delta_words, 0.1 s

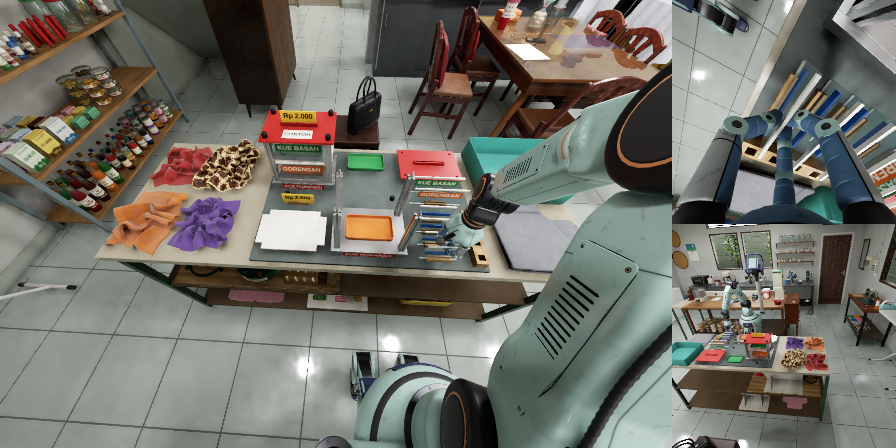R 343 614 316, 0 100 0, 5 0 100, 0, tips 0 -10 146, 5 4 146, -5 4 145. Base. Camera 1507, 0 84 55, 100 0 0

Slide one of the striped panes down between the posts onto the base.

R up 8 open 19t500520488i477485480m524485480 B500500500
